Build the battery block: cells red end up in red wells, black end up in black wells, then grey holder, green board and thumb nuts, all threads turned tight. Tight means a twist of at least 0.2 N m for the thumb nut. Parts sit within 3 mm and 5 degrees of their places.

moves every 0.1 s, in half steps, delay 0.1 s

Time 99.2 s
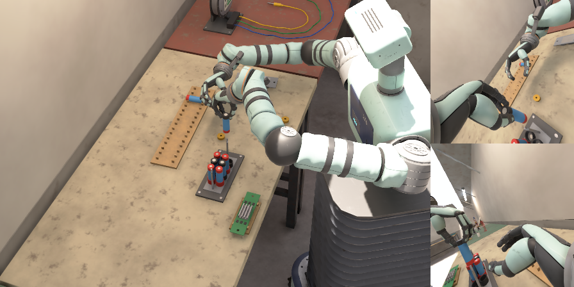C546 R484823610525536410408481467032t512517605i518561606m503562606e566821666 L492812579500600500581499441014t513475605i518448605m503448606e528759493

R461508572567454551500 L508510456t501486496i499508498m501506498
R463518572567456551500 L506514468500500498500
R465530572566456549500 L503516480
R467544568562458547500 L504512490i500509497
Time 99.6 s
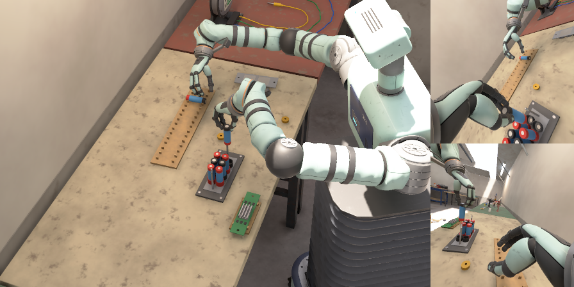C546 R475828627526582449435476428032t513517605i518561606m503562606e549808664 L493815570502600499581498441014t513475605i518448605m504448606e528759484

R469556564556462543500 L504508496
R476560549546470534500 L502502498
R486556533533480524500
R493540516519490513500
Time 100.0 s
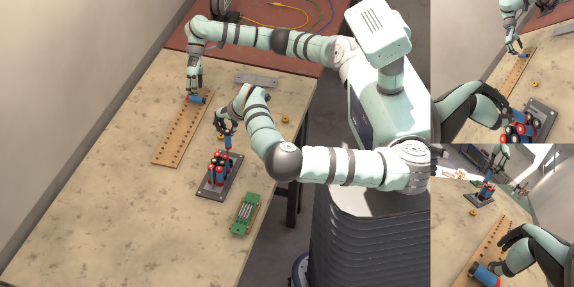C546 R467840643506599491463494407032t513517605i518561606m503562606e542807661 L493817569502600499581498441014t513475605i518448605m504448606e527760483

R500522504508496506500 L504496498
R502508498
hold
hold
